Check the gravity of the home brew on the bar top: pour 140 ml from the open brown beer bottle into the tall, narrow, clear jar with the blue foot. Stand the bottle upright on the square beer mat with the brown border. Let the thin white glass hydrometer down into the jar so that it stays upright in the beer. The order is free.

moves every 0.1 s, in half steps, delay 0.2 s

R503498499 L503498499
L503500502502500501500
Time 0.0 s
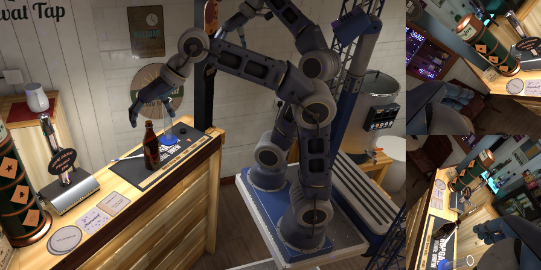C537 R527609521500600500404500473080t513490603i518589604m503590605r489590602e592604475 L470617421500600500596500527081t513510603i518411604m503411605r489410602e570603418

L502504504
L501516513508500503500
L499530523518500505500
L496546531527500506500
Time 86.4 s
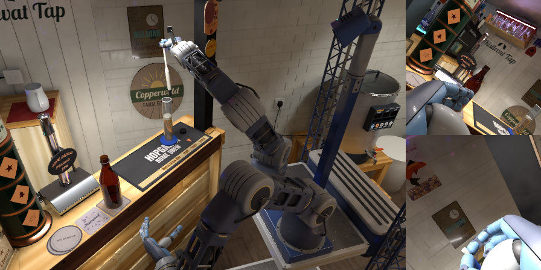C537 R463618554416519550552504585000t514530590i516544592m505538553r491532549e531622439 L475694396524500597597500476081t513511603i518411604m503410605r489410602e528636379

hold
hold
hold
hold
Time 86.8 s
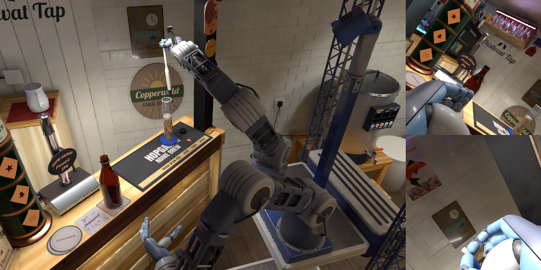C537 R463618554416519550552504585000t514530590i516544592m505538553r491532549e532622439 L475694396524500597597500476081t513511603i518411604m503410605r489410602e528636379

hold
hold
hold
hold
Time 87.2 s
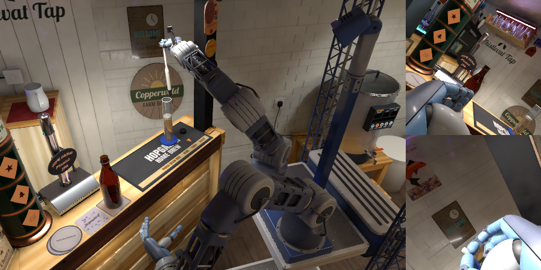C537 R463618554416519550552504585000t514530590i516544592m505538553r491532549e532622439 L475694396524500597597500476081t513511603i518411604m503410605r489410602e528636379

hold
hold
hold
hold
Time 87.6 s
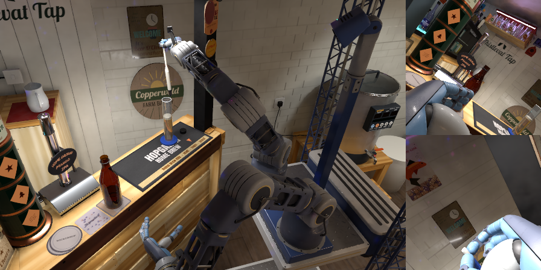C537 R463618554416519550552504585000t514530590i516544592m505538553r491532549e532622439 L475694396524500597597500476081t513511603i518411604m503410605r489410602e528636379

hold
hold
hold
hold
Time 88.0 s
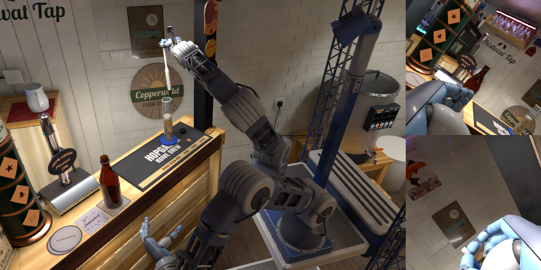C537 R463618554416519550552504585000t514530590i516544592m505538553r491532549e532622439 L475694396524500597597500476081t513511603i518411604m503410605r489410602e528636379

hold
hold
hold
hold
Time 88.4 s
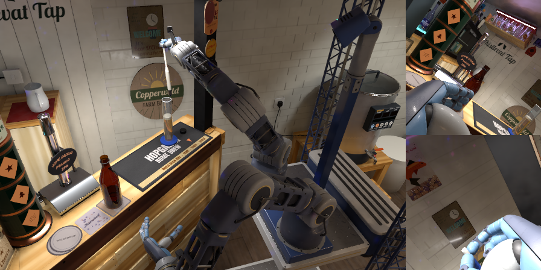C537 R463618554416519550552504585000t514530590i516544592m505538553r491532549e532622439 L475694396524500597597500476081t513511603i518411604m503410605r489410602e528636379

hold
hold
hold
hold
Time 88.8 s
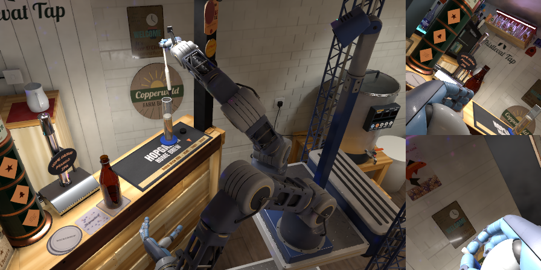C537 R463618554416519550552504585000t514530590i516544592m505538553r491532549e532622439 L475694396524500597597500476081t513511603i518411604m503410605r489410602e528636379

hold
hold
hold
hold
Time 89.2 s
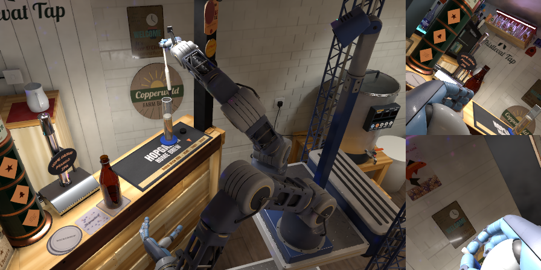C537 R463618554416519550552504585000t514530590i516544592m505538553r491532549e532622439 L475694396524500597597500476081t513511603i518411604m503410605r489410602e528636379

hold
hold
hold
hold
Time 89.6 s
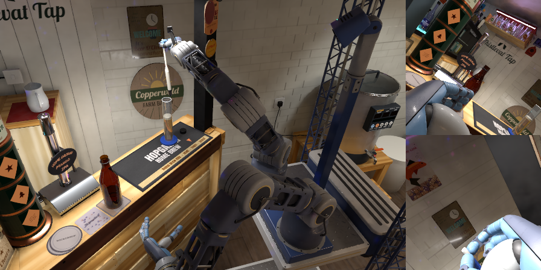C537 R463618554416519550552504585000t514530590i516544592m505538553r491532549e532622439 L475694396524500597597500476081t513511603i518411604m503410605r489410602e528636379

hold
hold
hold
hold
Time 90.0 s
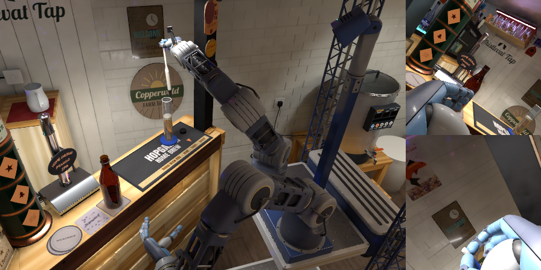C537 R463618554416519550552504585000t514530590i516544592m505538553r491532549e532622439 L475694396524500597597500476081t513511603i518411604m503410605r489410602e528636379

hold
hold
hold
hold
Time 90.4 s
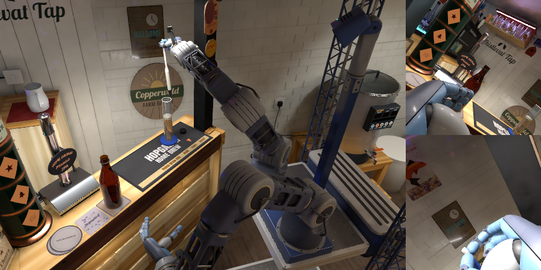C537 R463618554416519550552504585000t514530590i516544592m505538553r491532549e532622439 L475694396524500597597500476081t513511603i518411604m503410605r489410602e528636379

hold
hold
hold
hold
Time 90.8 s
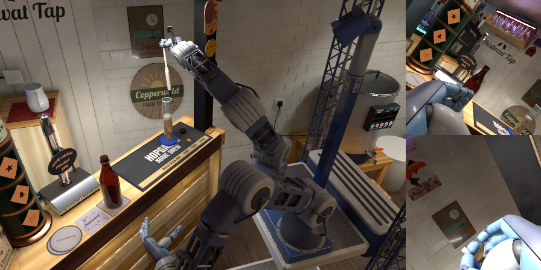C537 R463618554416519550552504585000t514530590i516544592m505538553r491532549e532622439 L475694396524500597597500476081t513511603i518411604m503410605r489410602e528636379

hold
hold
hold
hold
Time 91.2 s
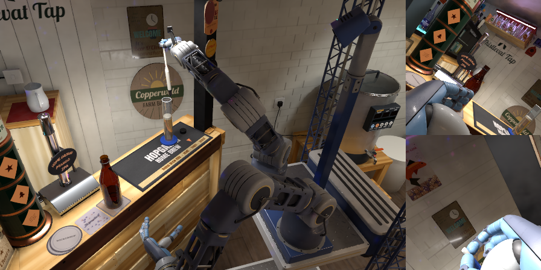C537 R463618554416519550552504585000t514530590i516544592m505538553r491532549e532622439 L475694396524500597597500476081t513511603i518411604m503410605r489410602e528636379

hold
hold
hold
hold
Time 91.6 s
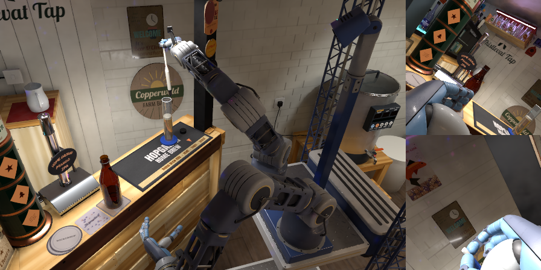C537 R463618554416519550552504585000t514530590i516544592m505538553r491532549e532622439 L475694396524500597597500476081t513511603i518411604m503410605r489410602e528636379

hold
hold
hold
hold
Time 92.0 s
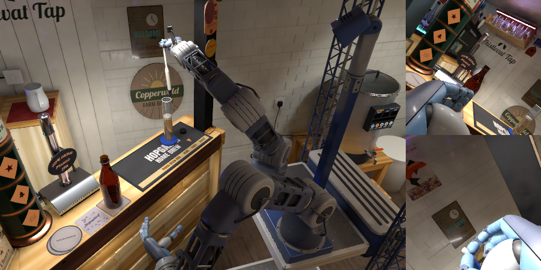C537 R463618554416519550552504585000t514530590i516544592m505538553r491532549e532622439 L475694396524500597597500476081t513511603i518411604m503410605r489410602e528636379

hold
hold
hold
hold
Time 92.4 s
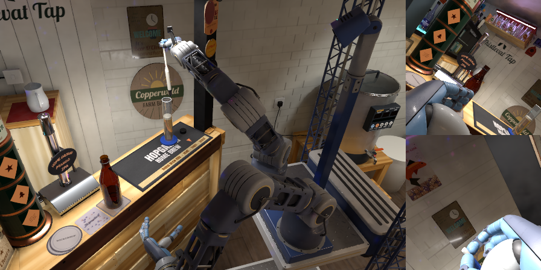C537 R463618554416519550552504585000t514530590i516544592m505538553r491532549e532622439 L475694396524500597597500476081t513511603i518411604m503410605r489410602e528636379

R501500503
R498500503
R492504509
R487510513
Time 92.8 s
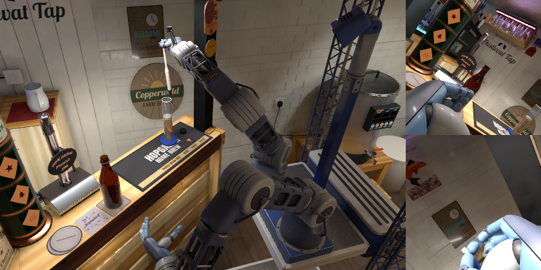C537 R463618554416519550552504585000t514530590i516544592m505538553r491532549e531622439 L475694396524500597597500476081t513511603i518411604m503410605r489410602e528636379

R484514513
R485516512
R490520508
R498526506
